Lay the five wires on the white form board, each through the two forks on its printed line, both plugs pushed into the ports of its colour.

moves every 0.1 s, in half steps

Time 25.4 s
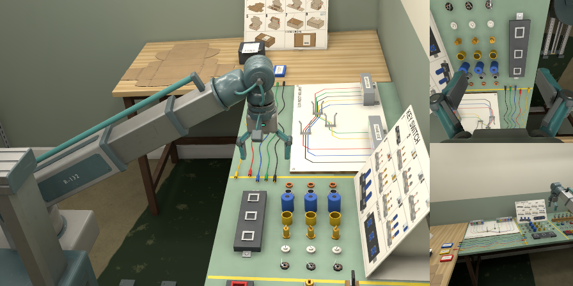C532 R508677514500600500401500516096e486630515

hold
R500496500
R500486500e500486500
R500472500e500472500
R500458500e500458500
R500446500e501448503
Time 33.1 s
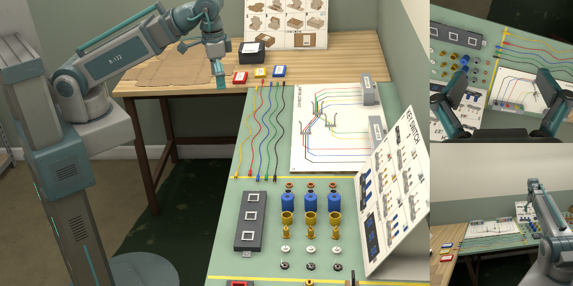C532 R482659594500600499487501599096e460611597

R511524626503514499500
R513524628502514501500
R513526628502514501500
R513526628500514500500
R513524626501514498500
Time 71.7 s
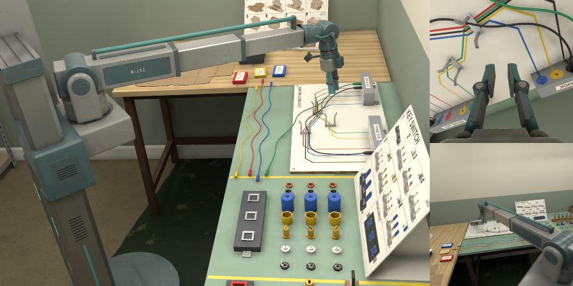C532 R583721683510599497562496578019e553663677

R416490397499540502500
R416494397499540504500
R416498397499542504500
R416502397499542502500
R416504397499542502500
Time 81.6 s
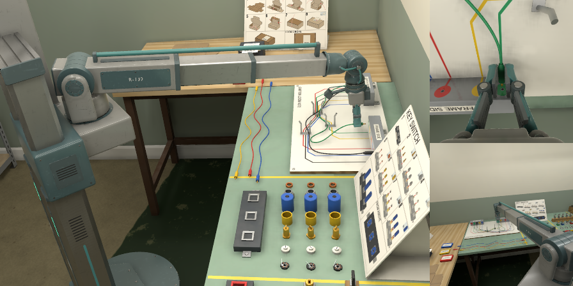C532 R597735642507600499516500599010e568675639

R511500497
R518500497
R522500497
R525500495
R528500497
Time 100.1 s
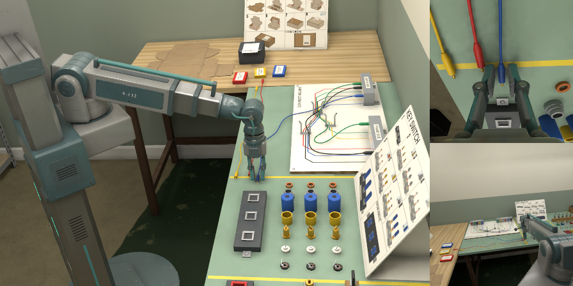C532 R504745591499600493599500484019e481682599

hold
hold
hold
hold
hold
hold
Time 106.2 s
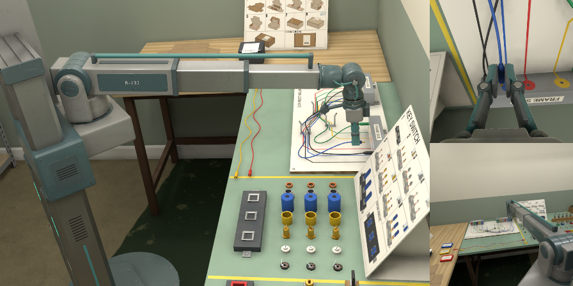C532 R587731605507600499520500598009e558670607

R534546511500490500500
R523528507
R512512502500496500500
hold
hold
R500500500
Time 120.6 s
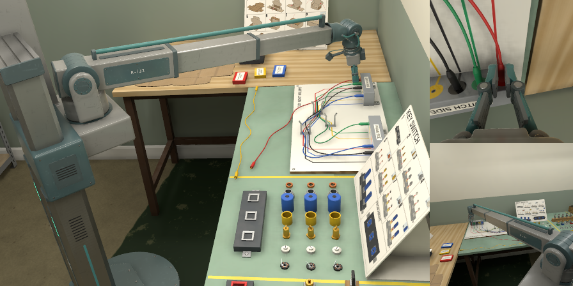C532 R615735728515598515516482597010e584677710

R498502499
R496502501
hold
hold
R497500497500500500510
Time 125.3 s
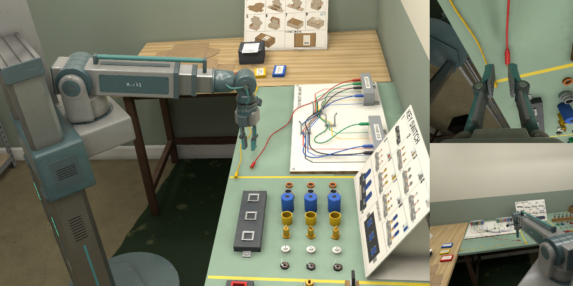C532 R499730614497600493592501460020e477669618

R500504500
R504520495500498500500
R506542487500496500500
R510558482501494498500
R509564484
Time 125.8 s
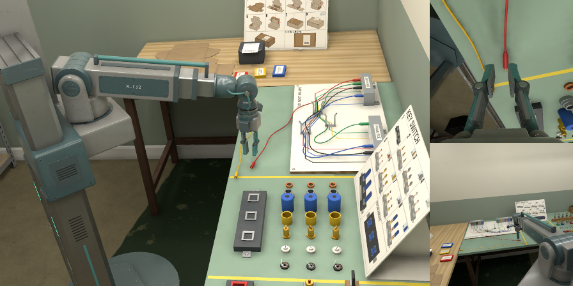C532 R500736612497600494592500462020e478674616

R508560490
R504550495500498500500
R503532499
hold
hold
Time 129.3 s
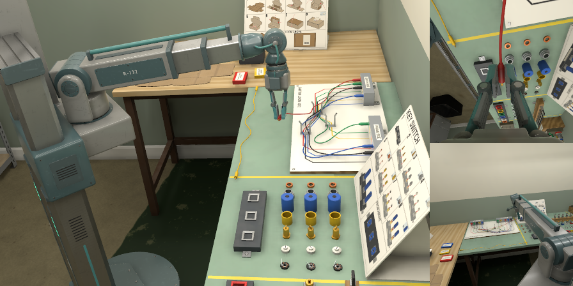C532 R526695599499598479596495473010e501641612

R549570512503456505500
R549566512504456508500
R551560511503456509500
R551556511503456509500
R555550512502456507500
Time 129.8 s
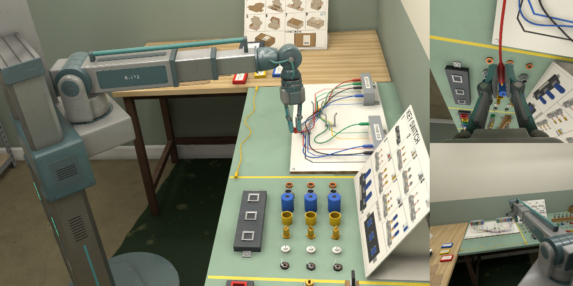C532 R538710601500598482599502510010e512653613

R556546514503454505500
R558540515503454503500
R558536515503456503500
R560532516503456503500
R560528517504456501500
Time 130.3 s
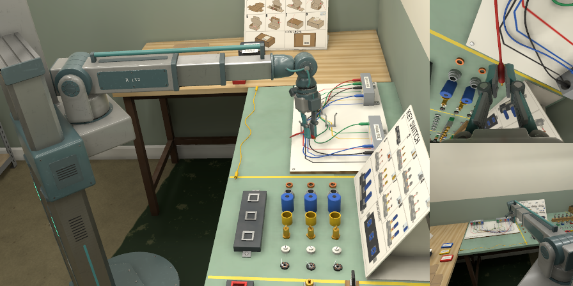C532 R551719604503599484590504543010e523661614

R561526518504454501500
R561524518504454501500
R563522519504456501500
R563520519506456502500
R563518519506456502500
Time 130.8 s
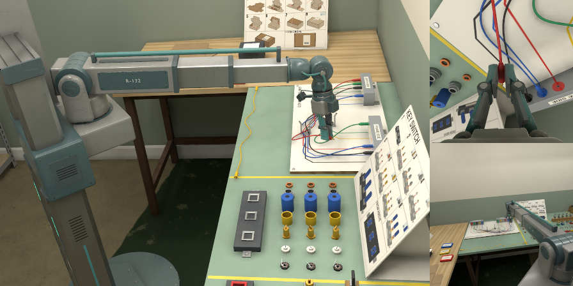C532 R565724608506599490570503571010e535665615

R564518517506456502500
R563518519504456499500
R563518519504454501500
R563520519504454501500
R563520519505456504500
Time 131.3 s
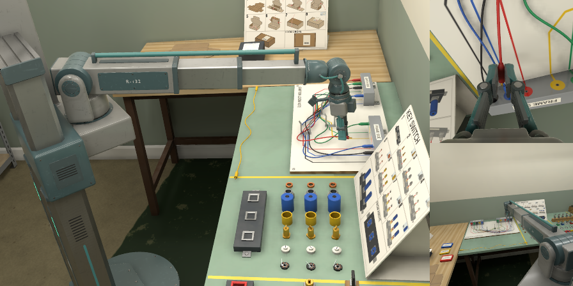C532 R579728612508600495541501591010e549669615

R563524519503458503500
R563526519504462501500
R555530518502468501500
R546528515500476500500
R528518509500486500500
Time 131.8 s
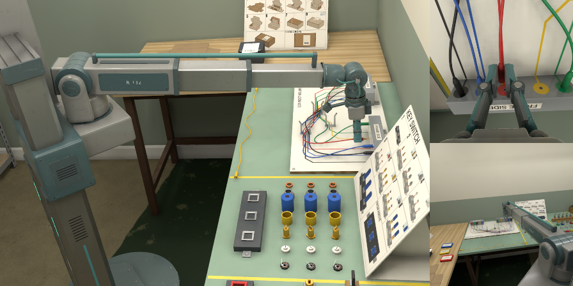C532 R591734615507600499518500598010e562674616

R513508504
R504502501
hold
hold
R507500498
R512502496
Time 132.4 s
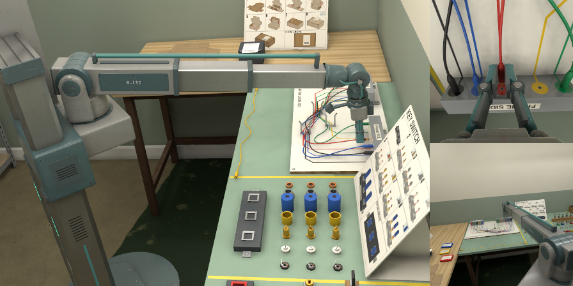C532 R593735616507600499516500599010e564675617

R518502495
R522502497
R524500497
R527500496
R531500495
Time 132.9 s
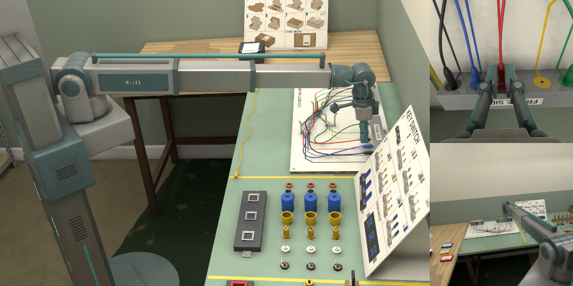C532 R597735615506600499516500599010e568675616

R531500495
R531502495
hold
hold
R513502498
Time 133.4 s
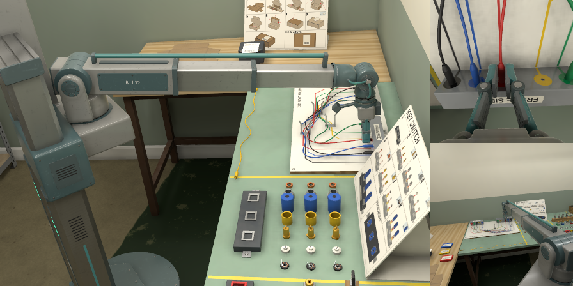C532 R598735615505600500516500599010e571676616

R504502499
R500502500
R496502499
R496500499
hold
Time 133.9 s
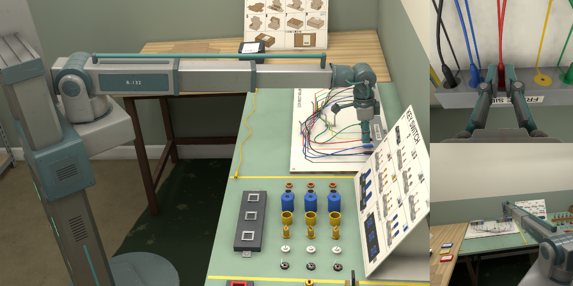C532 R598735615507600499516499599010e569675616

hold
R496500499500500500510
R496500499500500500509
hold
hold
hold
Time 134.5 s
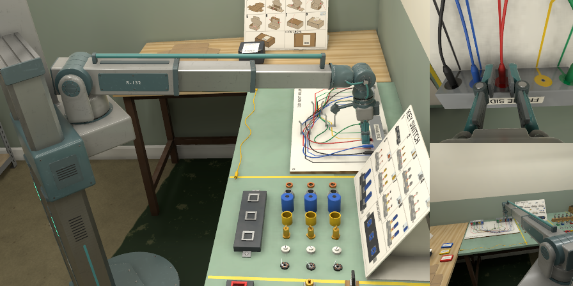C532 R597735615507600499516499599019e568675616

hold
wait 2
R496478501500502500500
R488458498500506500500
R458454493500516500500
R426468488500530500500
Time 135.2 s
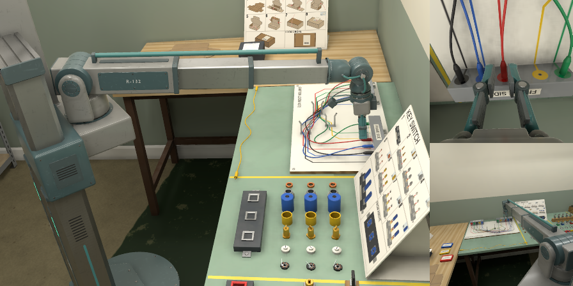C532 R593729614507600499521499598019e566670616

R402486485500540500500
R394496482500544500500
R392502481499544502500
R392504481499544502500
R392504481499544502500
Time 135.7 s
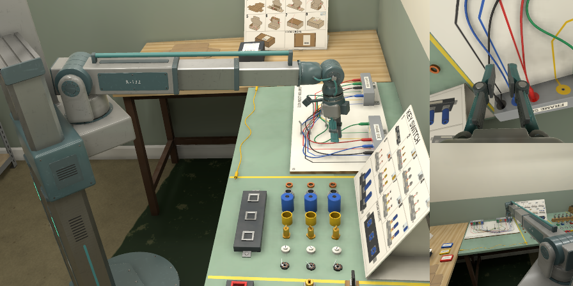C532 R570728611506600496552500585019e544669614

R394504482500544500500
R394502482500544500500
R394502484500546500500
R392502483500546500500
R392504481499544502500
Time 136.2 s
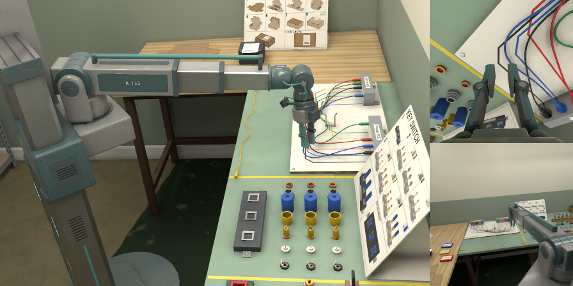C532 R546729608505600495578499562019e520669612

R392504481499544502500
R392502481499544502500
R392502481500544500500
R392502481500544500500
R392504481500544500500
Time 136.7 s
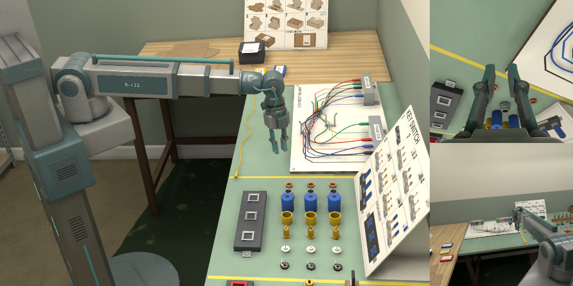C532 R522729604503600493595500533019e498669610

R394504484500546500500
R394504482500546500500
R394502482500544500500
R392502481499544502500
R396502483499542502500
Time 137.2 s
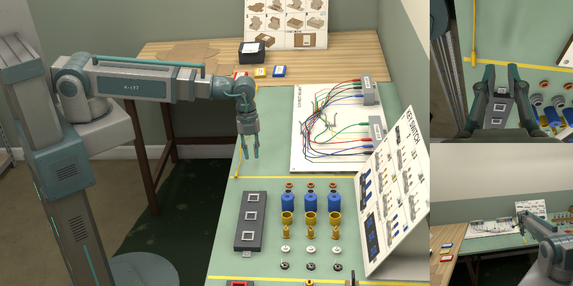C532 R498730600500600493600499499019e475669607

R412502486499536502500
R432502488500528500500
R460502493500516500500
R484500497500508500500
R498500499
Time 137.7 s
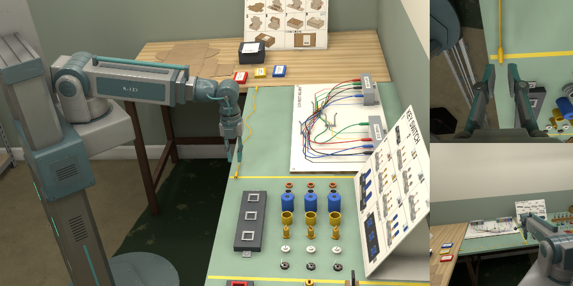C532 R487730599499600493598500482019e463669606

hold
hold
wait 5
R498520499
R498542499502500501500
R496558499
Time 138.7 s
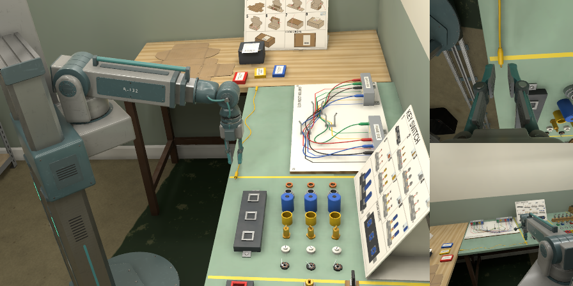C532 R487733599499600493598500482019e463672606

R498562499
R498558499
R500548500
R500530500
hold
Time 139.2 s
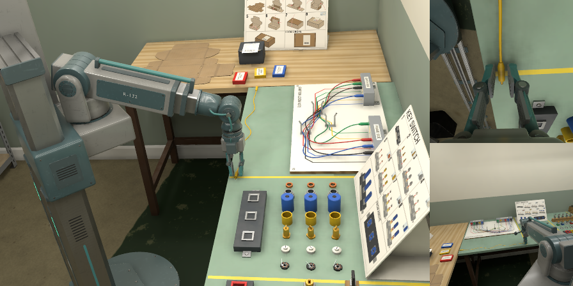C532 R486745598499600493598500482019e464681606

hold
hold
R500500500500500500491
R500500500500500500491
R500500500500500500491
hold
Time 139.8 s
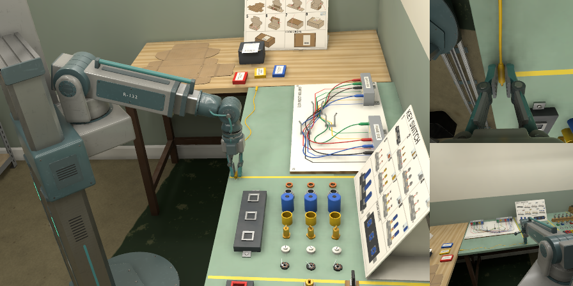C532 R486745599499600493598500482011e464681606

R500500500500500500489
hold
hold
hold
hold
hold
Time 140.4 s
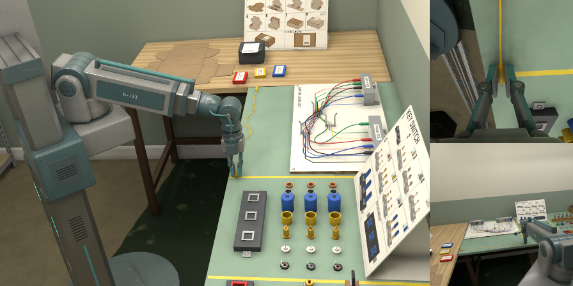C532 R486745599499600493598500482009e464681606

R504478501
R511454504500498500500
R532434511500490500500
R557432519500480500500
R582450527500468500500
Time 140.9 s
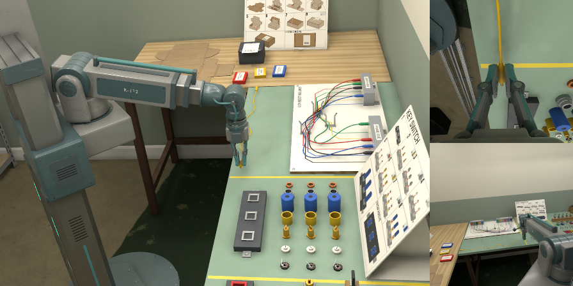C532 R493734601499600493599500490009e468674607

R595474531500460500500
R599490532500456500500
R601496533500456500500
R601496533500456500500
R601496533500456500500
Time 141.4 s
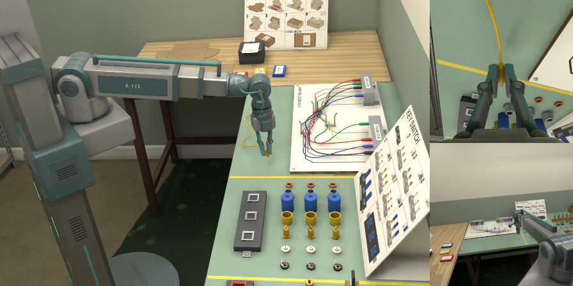C532 R515732607501600493597501523009e488671612

R601496533500456500500
R601498533501456498500
R601498533501456498500
R601498533501456498500
R601500533500456500500
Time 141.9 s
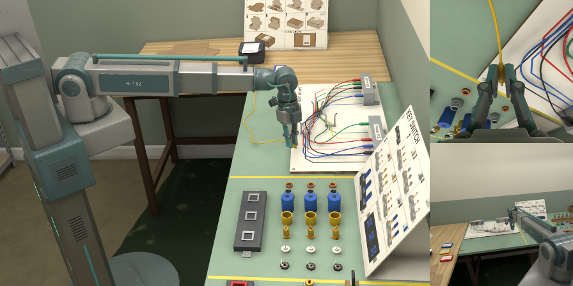C532 R538731614504600494584500554009e509671617

R601502533502456501500
R599504532500456500500
R599504532500456500500
R599504532500456500500
R601506531501456498500
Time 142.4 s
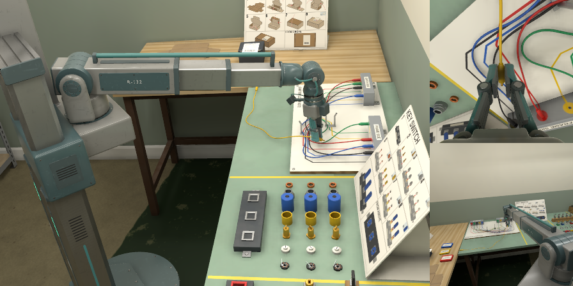C532 R560732621505600496561501579009e530672622

R601506531501456498500
R601506533501458498500
R601506533500458500500
R599506532500458500500
R594506529500460500500
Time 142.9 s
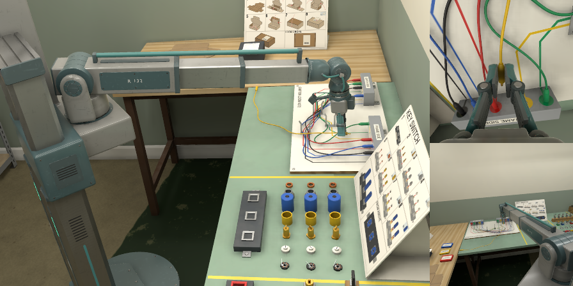C532 R582734628506600498532500595010e552674627

R582506527500466500500
R568508524501474498500
R554508520501480498500
R534506513
hold
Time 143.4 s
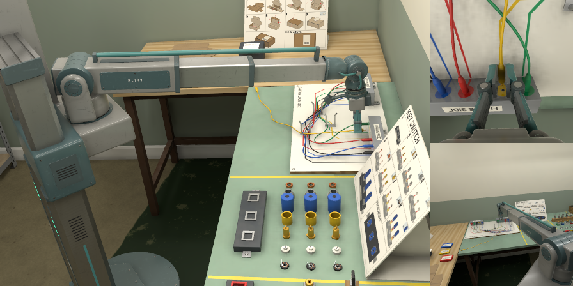C532 R595735632507600499516500599010e566675631

hold
hold
R505498497
R511498497
R518498495
R522500497
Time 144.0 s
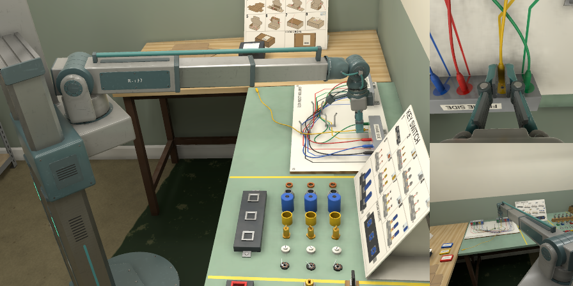C532 R597735631507600499516500599010e568675631

R525500495
R527500496
R529500495500500500500
R529500495
R525500495
